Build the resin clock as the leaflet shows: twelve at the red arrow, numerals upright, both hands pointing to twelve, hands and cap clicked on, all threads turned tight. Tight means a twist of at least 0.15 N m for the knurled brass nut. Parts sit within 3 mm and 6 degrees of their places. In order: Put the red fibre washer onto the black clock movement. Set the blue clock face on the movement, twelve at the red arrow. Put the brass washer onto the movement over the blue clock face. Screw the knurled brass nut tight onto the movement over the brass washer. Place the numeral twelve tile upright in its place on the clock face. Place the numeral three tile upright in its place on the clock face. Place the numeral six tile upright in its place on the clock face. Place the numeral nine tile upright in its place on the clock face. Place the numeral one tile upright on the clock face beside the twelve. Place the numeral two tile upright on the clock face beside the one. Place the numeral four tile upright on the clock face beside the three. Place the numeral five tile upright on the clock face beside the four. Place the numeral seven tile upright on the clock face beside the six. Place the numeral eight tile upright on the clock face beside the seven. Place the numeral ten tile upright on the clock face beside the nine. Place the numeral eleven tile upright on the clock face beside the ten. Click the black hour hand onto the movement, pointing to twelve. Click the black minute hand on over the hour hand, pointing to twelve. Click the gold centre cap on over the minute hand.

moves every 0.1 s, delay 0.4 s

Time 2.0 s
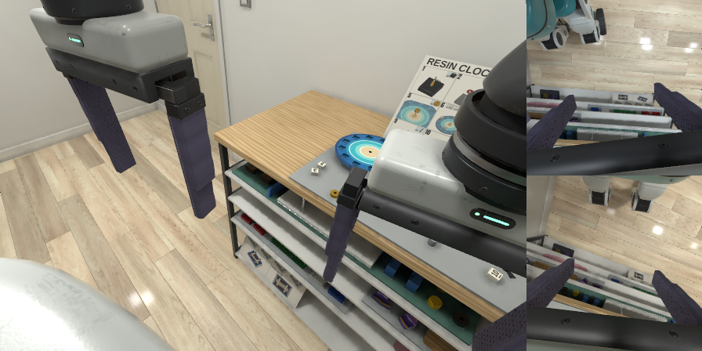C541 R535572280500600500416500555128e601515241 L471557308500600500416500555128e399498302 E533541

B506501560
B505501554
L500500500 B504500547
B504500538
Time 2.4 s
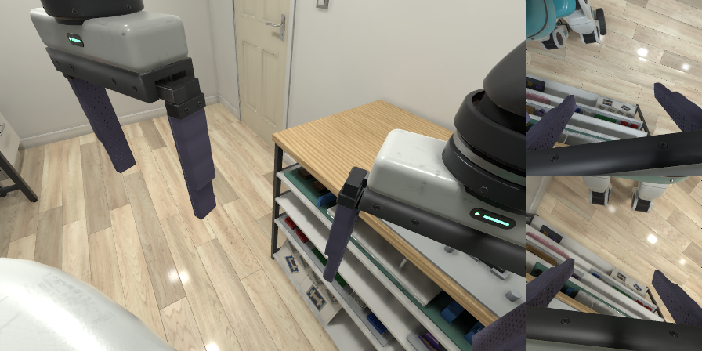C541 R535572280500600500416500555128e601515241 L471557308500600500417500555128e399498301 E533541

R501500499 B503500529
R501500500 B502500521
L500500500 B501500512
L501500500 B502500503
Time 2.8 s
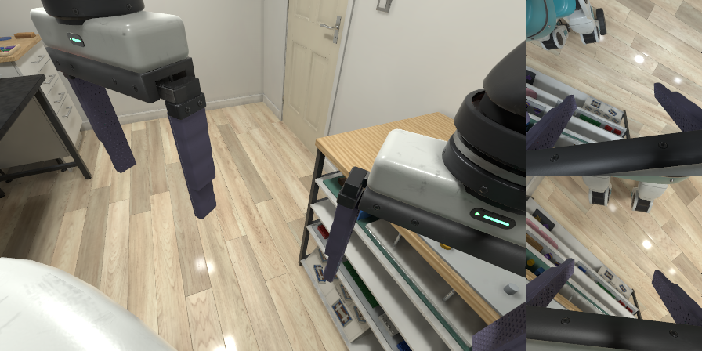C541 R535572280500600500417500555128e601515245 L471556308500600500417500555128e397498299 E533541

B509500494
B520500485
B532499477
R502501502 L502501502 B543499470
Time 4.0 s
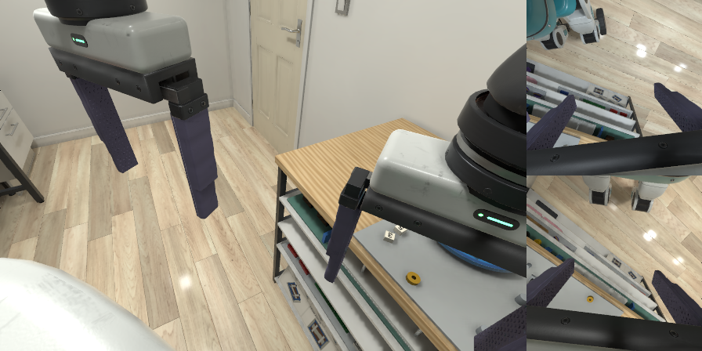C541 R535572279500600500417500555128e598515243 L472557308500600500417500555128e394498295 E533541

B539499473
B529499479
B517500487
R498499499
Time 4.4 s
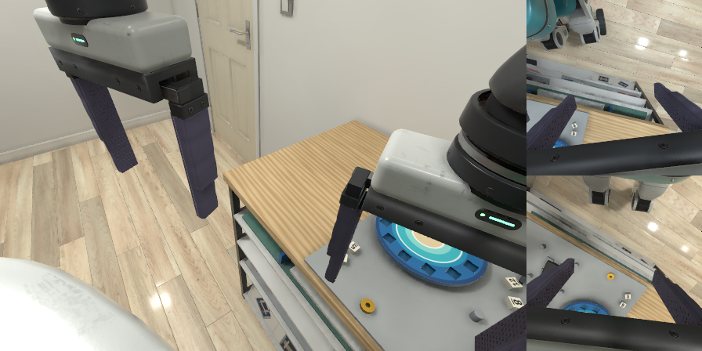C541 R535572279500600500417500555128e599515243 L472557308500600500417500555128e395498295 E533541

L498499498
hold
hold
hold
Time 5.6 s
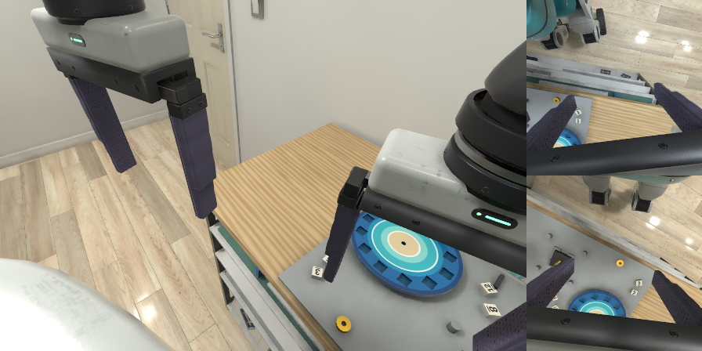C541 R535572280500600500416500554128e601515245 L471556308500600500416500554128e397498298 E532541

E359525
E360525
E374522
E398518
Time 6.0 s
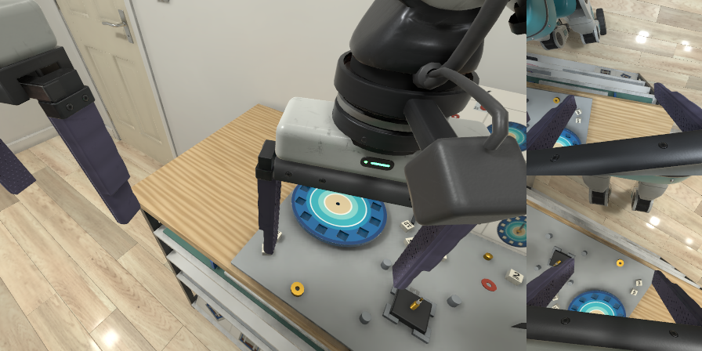C544 R516570289500600500402500522128e590514279 L447555294500600500402500522128e380497259 E512544

E432512
hold
hold
hold
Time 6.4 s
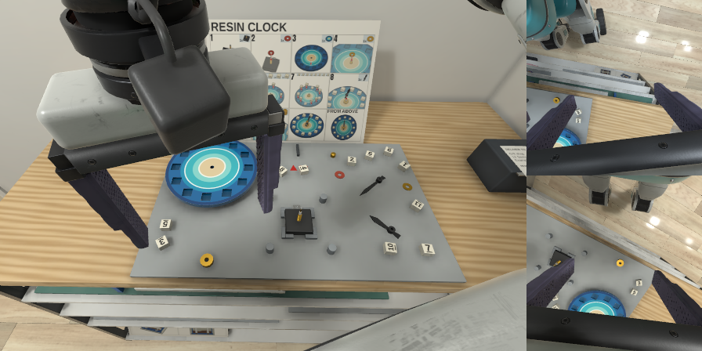C550 R482569289500600500407500464128e548512322 L422554254500600500407500464128e386495188 E478550

hold
hold
hold
hold
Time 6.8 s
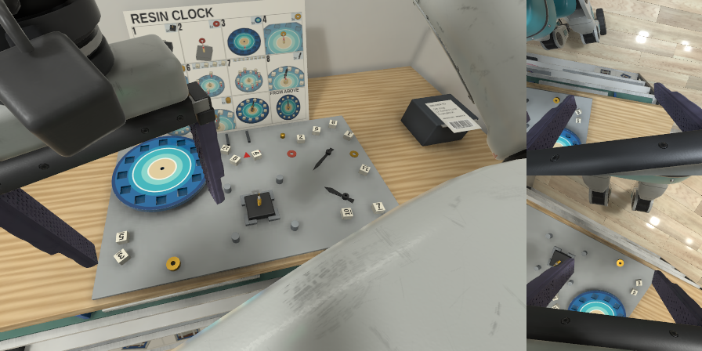C552 R472568285500600500415500448128e532511329 L419553240500600500415500448128e396494169 E468552

hold
L499499501501499499500
L496499502502498499500
L493498502503497498500e498507493
L491496503504497496500e498509490
L488496504506496495500e497513489
L485497505507494495500e496517488
L482496506507493494500e494520488
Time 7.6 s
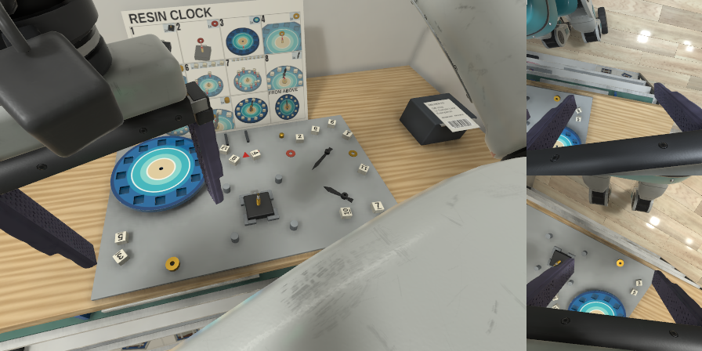C552 R472568285500600500415500448128e532511329 L418553240501600501415502447128e395495168 E468552

L480497506508494492500e494523488
L478499506509494491500e494526487
L477501507510493491500e492531490
L477503509510494490500e491533493
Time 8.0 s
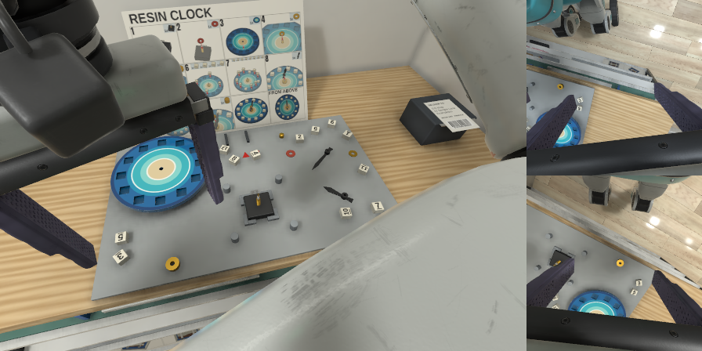C552 R472568285500600500415500448128e532511329 L413551242508599510420513441128e394501163 E468552

L477507510509495489500e490534498
L477510512508495489500e489536502
L479514516508497489500e489537505
L482518520508499488500e488538511
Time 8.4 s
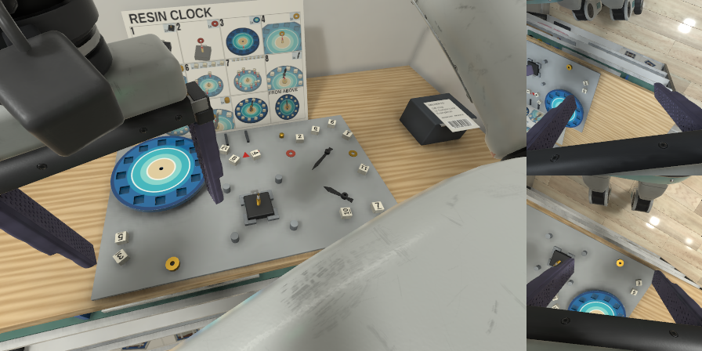C552 R472568285500600500415500448128e532511329 L404550245520595525429532437128e390514158 E468552

Re500500500 L486521524507500488500e488538518
L491524528505501490500e487536524
L497525534504504491500e487533532
L503527538502506492500e488528537
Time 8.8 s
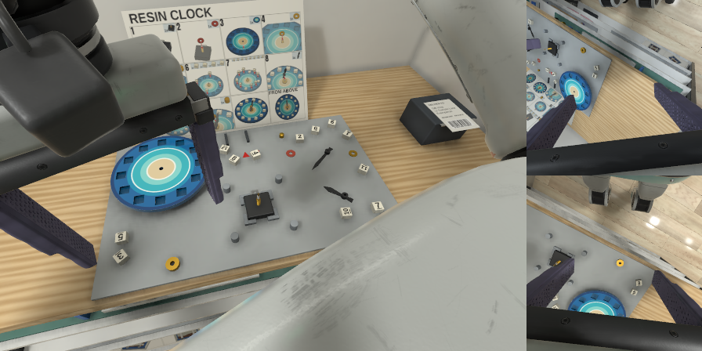C552 R472568285500600500415500448128e532511329 L394555251535585539441552439128e386530158 E468552

L508526541501507494500e490522540
L514525543500509497500e491514545
L519525543499510499500e493509547
L521523543498510501500e496505548
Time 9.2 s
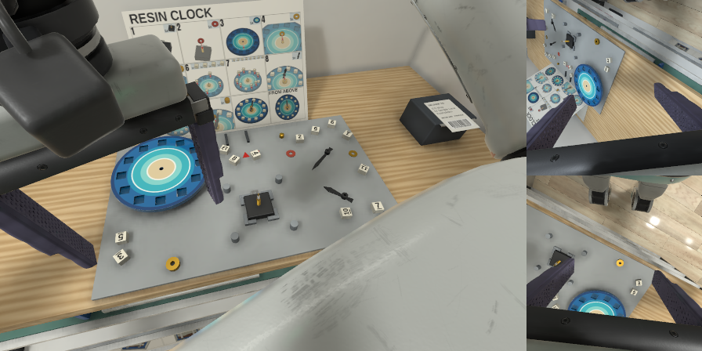C552 R472568285500600500415500448128e532511329 L390567265552573544450568446128e379550174 E468552

L522521541497511504500e498497551
L523519538496512507500e501491549
L521518535496511510500e504487547
L518516531496510512500e506482544
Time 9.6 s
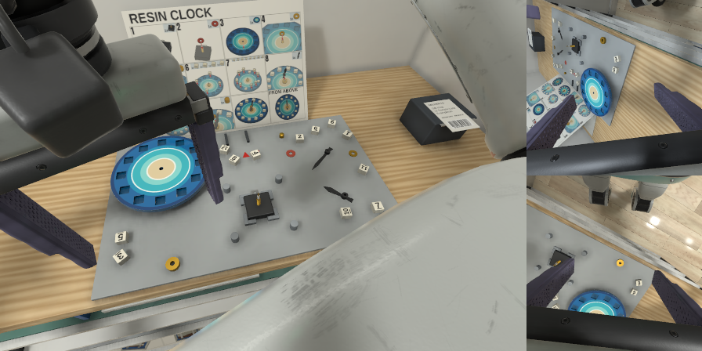C552 R472568285500600500415500448128e532511329 L396576282561570536447570452128e376554190 E468552

L514513528496510513500e509479541
L509510525497510515500e511477539
Re500501500 L504507522497508516500e512474534
Re500502500 L499505519497507516500e513474530
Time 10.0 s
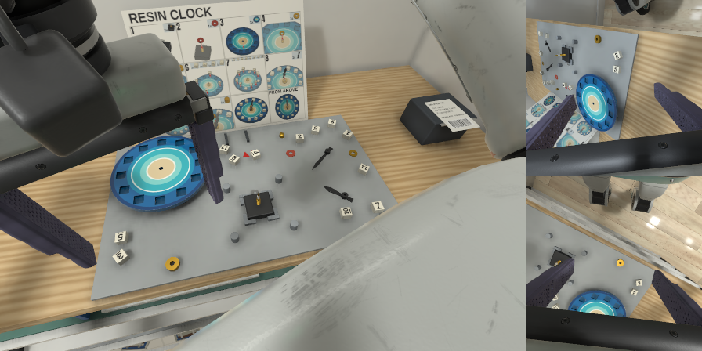C552 R472568285500600500415500448128e532511329 L406585299559578521433562459128e377551213 E468552

L495501517498506516500e514473526
L492498515498505516500e515474523
L490496513498505516500e515478519
L490494511499504514500e514479517
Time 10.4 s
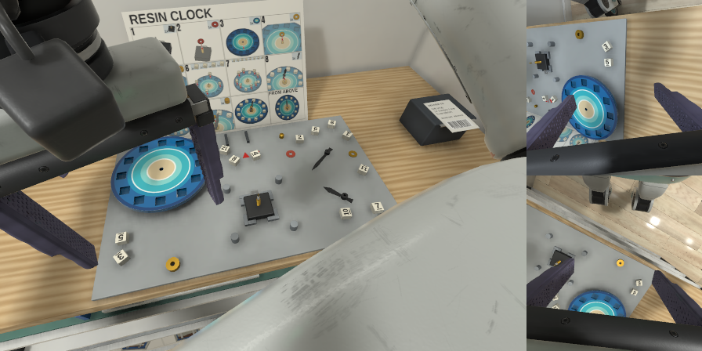C552 R472568285500600500415500448128e532512329 L410590310542590508415543468128e382541231 E468552

L489493509499503512500e512482511
L490493507499502510500e510487508
L492494506500501508500e508489507
L494495505500501507500e507491505
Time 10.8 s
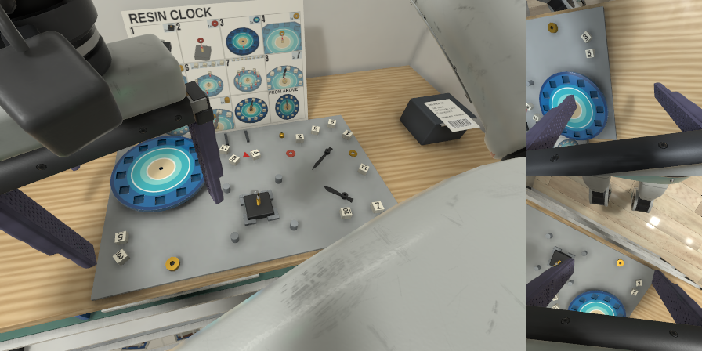C552 R472568285500600500415500448128e532512329 L407590317520598502405519475128e389530242 E468552

L496497503e504494502
hold
L499500500500500500500
hold
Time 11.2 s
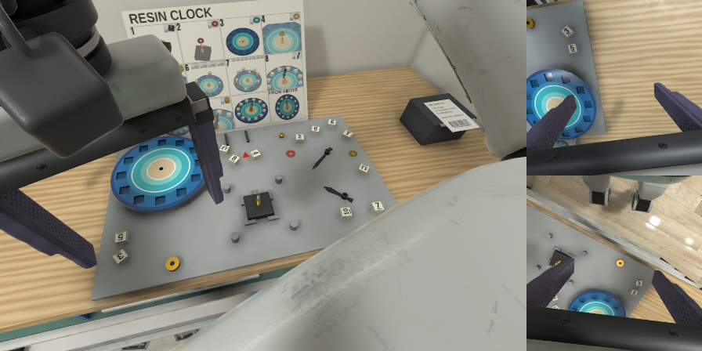C552 R472568285500600500415500448128e532512329 L403587321504600500403504478128e393523246 E468552

hold
R506504510500512500460 L501501500500488500460
R513510522500525500460 L501503501500475500460
R520518533500537500460 L501506502500463500460
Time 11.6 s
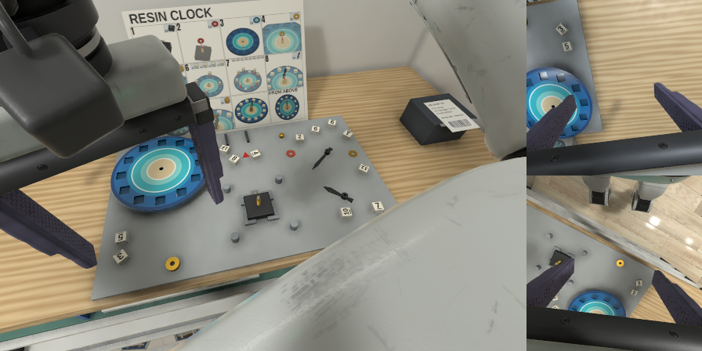C552 R472568285500600500415500448128e532512329 L402586322500600500402500479128e395522247 E468552

R524524540500547500500e544508511 L501510502500453500460
R526526543500550500460e546509508 L501512502500449500460
R526526544500550500460e544513506 L501512502500449500460
R526527543500551500460e541514503 L501512503500449500460
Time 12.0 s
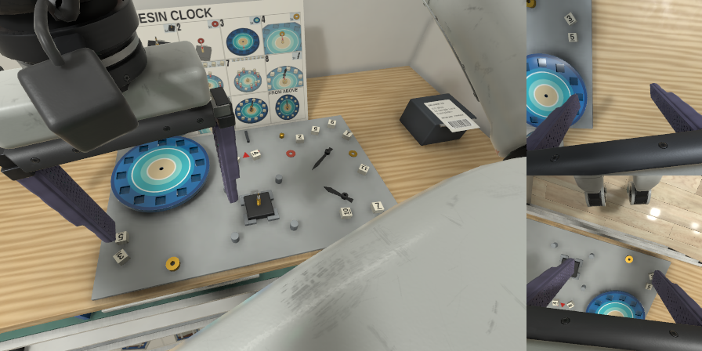C552 R476571291500600500404500472120e537513331 L402587322500600500411500454105e395522247 E468552

R526528543500551499460e538514501 L501513502500449500460
R526528543501550499460e535514499 L501513502500449500460
R526528543501550500474e533514497 L501513502500449500478
R526528543501551500500e530514496 L501513502501449500500
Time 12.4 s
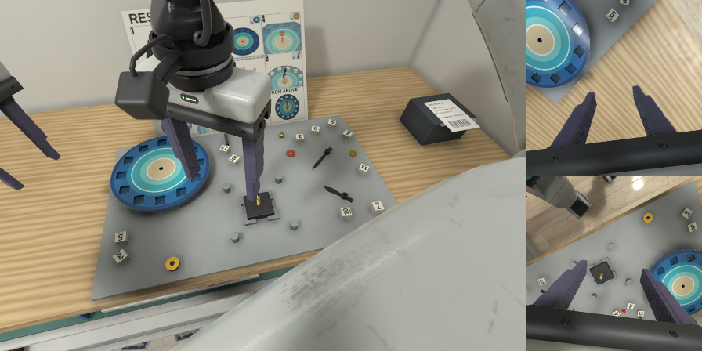C552 R488583310500600499412500547088e557517335 L402592323500600500468500405050e395522248 E468552

R526528544500551500500e525513495 L500514502500449500500
R526528544500550500500 L500514502500449500500
R525528544501550500500 L501514502500449500500
R525528543501550499500 L502514502501449500500
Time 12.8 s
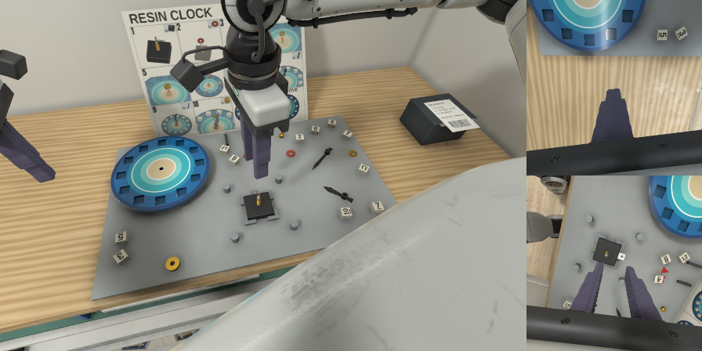C552 R500596329500600499471500596034e573524334 L403598324500600500545500411000e396524249 E468552

R525527541501549499500 L501513502500451500500
R520522533501539500500 L500510502500461500500e504499504
R513515523501526500500 L500507501500473500500
R506507511501513500500 L500503501500486500500
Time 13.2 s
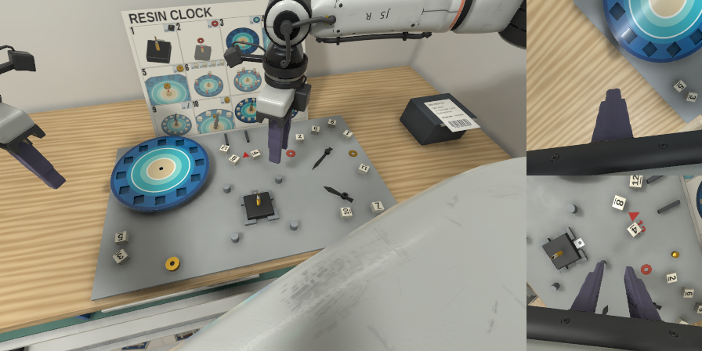C552 R511608349500600499547501588034e583530332 L403604325500600500595500469000e397525251 E468552

R502501503 L500501500500496500500
hold
hold
hold
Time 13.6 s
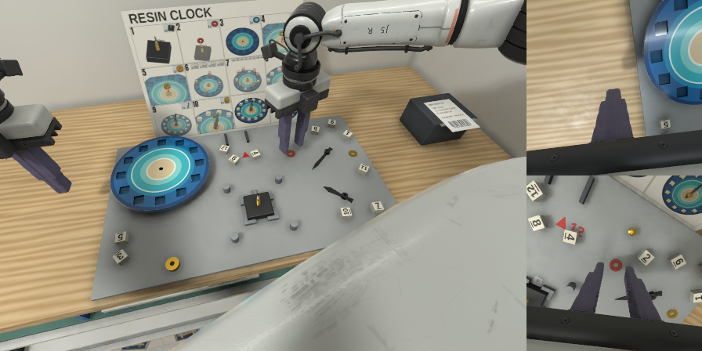C552 R519617362500600499585500553034e586535331 L403608325500600500598500520000e398525252 E468552

R499500500500500500500
R499504500
R500511500
R500514499
R500513499
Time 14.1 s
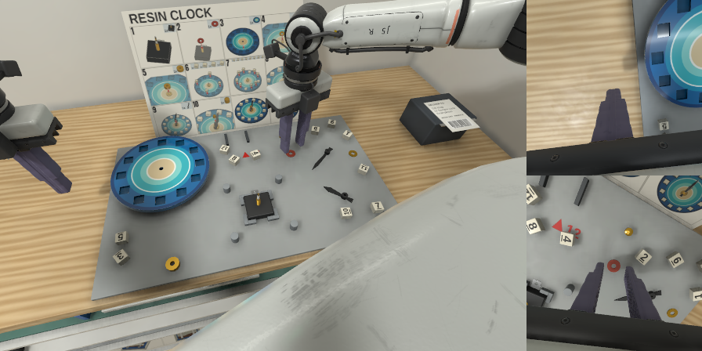C552 R520617362500600500585500552034e587535331 L403608325500600500598500521000e398526252 E468552

R500510500
R500506500
R500502500500500500484
R500502500
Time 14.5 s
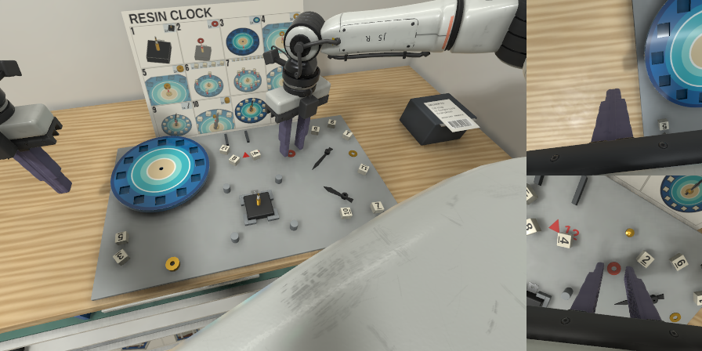C552 R519621362500600500585500552034e586536332 L403608325500600500598500521000e398526252 E468552

hold
hold
hold
hold
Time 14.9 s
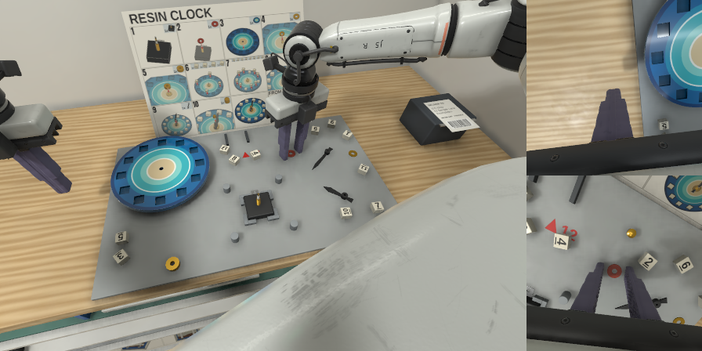C552 R519623362500600500585500552034e586537332 L403608325500600500598500521000e398526252 E468552

R500502500500500500493
R500502500500500500504e499496500
hold
hold
hold
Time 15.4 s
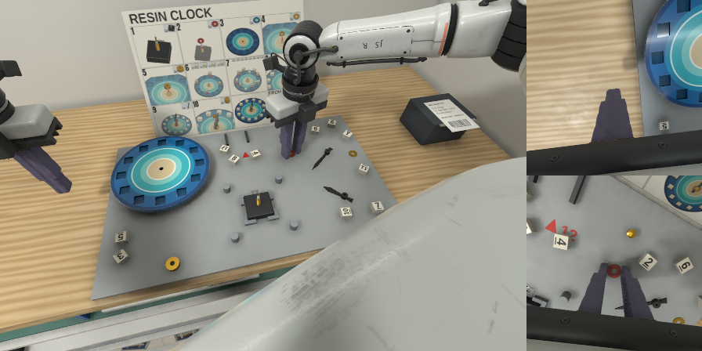C552 R519623362500600500585500552023e586537332 L403608325500600500598500521000e398526252 E468552

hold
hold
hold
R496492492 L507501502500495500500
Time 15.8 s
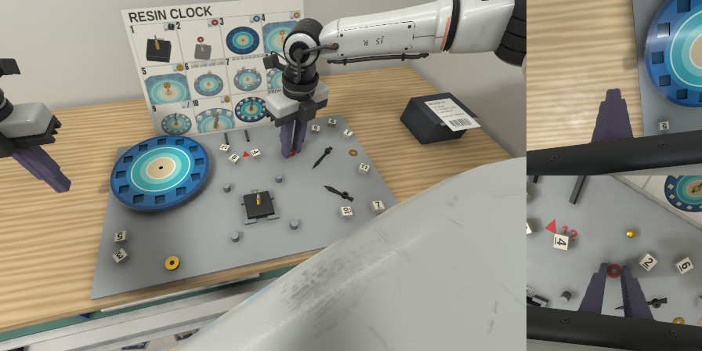C552 R519623362500600500585500552023e585535332 L403608325500600500598500521000e398525252 E468552

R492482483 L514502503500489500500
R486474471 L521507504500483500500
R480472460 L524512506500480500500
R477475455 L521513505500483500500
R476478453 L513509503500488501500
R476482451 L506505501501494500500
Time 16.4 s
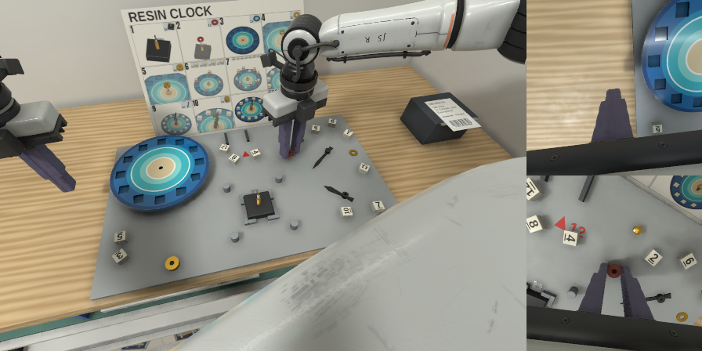C552 R518619358500600500585500552023e586534331 L407608326500600500596500529000e399525253 E468552

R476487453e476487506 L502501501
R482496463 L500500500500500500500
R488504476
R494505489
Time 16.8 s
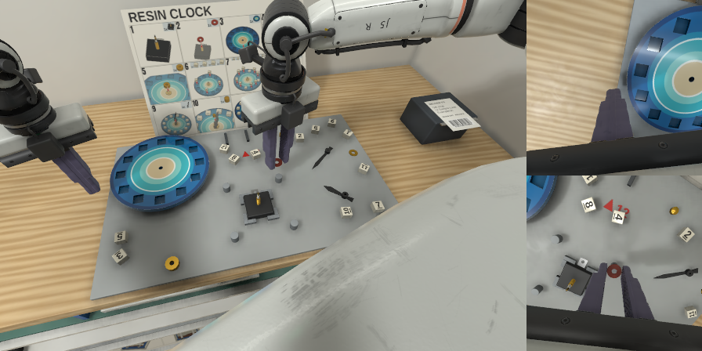C552 R508608339500600501585500552023e582530333 L415613328499600499585501552000e403526256 E468552

hold
hold
hold
R500507500
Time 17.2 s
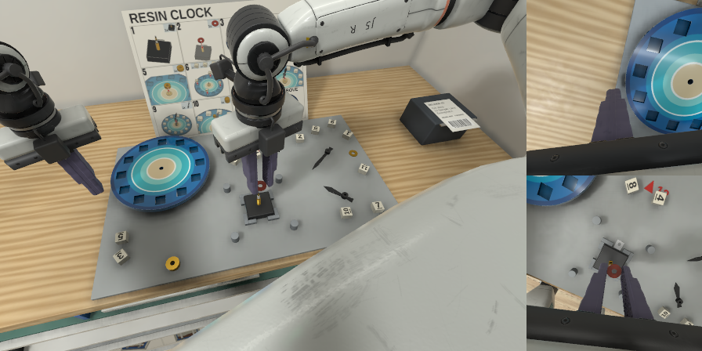C552 R500606323500600501585499552023e573527335 L416614328500600500584500554000e403526257 E468552

R500513500
R500515500
R500514501
R501512500
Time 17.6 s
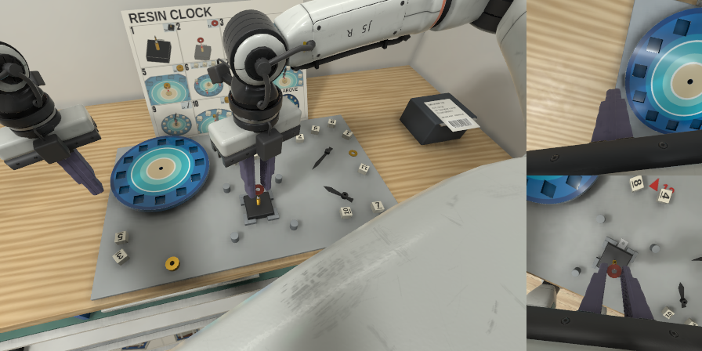C552 R499606322500600500585500552023e572527335 L416614328500600500584500553000e403526256 E468552

R500509500
hold
R500501500
hold
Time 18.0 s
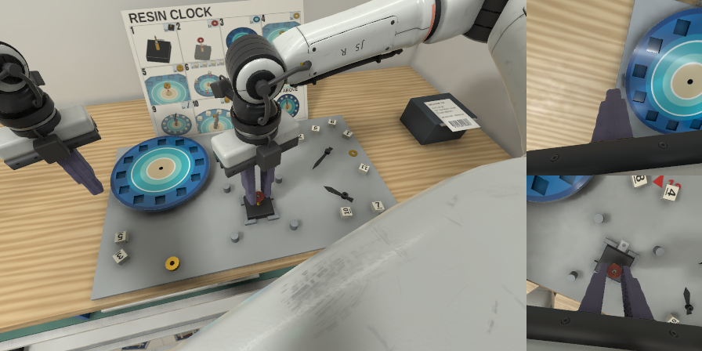C552 R499613322500600500585500552023e571530336 L416614328500600500585500553000e403526256 E468552

hold
R500505500
R500510500
R500510500
R500507500
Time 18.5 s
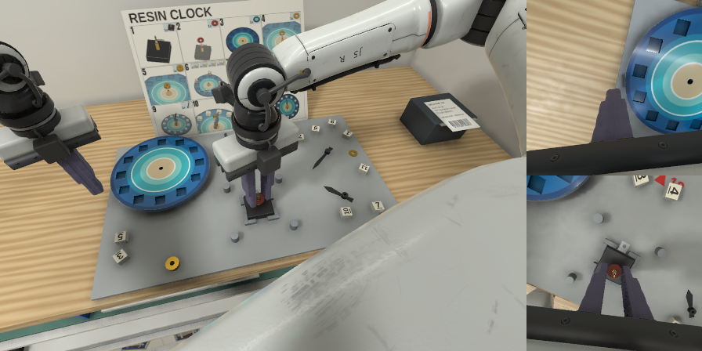C552 R499615322500600500585500552023e571531336 L416614328500600500584500553000e403526256 E468552

R500505500
R500503500
hold
hold
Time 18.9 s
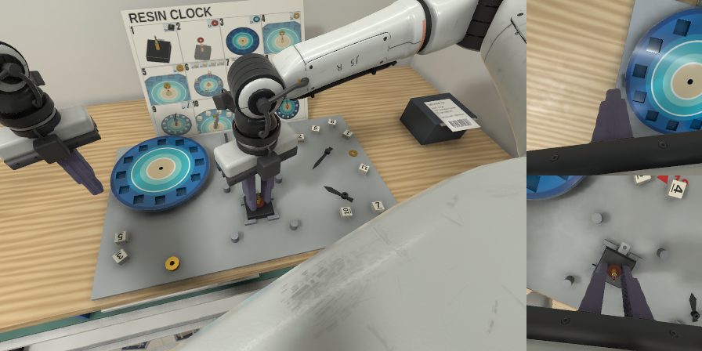C552 R499618322500600500585500552023e571532336 L416614328500600500584500553000e403526256 E468552

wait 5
R500500500500500500510
R500500500500500500508
hold
hold
R497497503500504500500
R491491511500513500500
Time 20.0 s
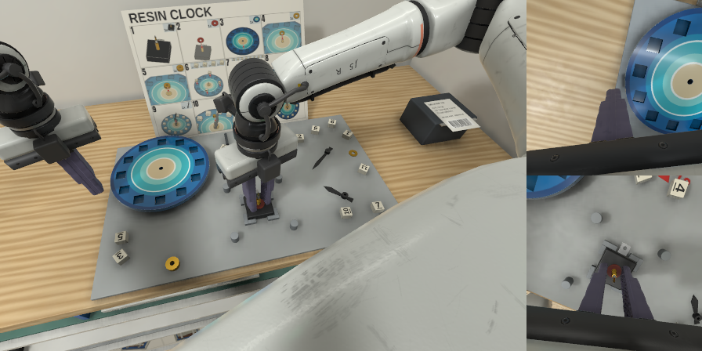C552 R499619322500600500585500552023e571533336 L416614328500600500585500553000e403526256 E468552

R482487522500525500540
R473489535500539500540
R467493543500548500540
R465496545500551500540e466498502
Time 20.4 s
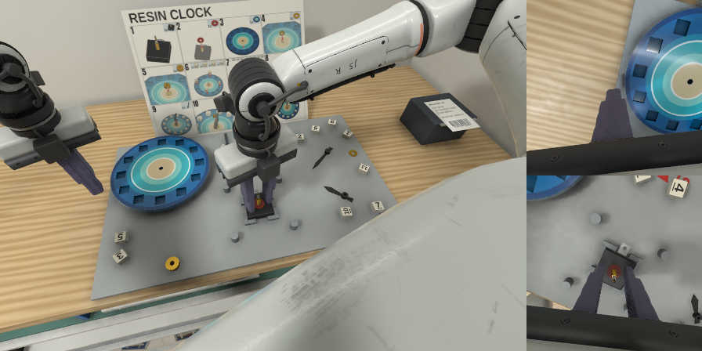C552 R499619323500600500587500550031e570533336 L416614328500600500585500553000e403526256 E468552

R465498545501551500539e464497500
R465499545501551500500
R468500541501547500500
R475500532501536500500
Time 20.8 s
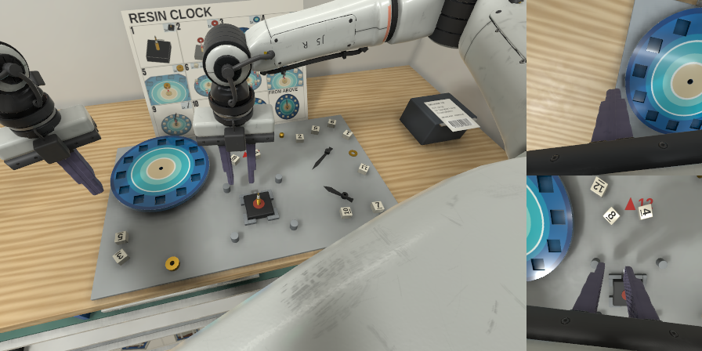C552 R488614337500600499600500497041e561532337 L416614328500600500584500553000e403526256 E468552

R484501520501523501500
R493501509501510501500
hold
R500500501501500500500
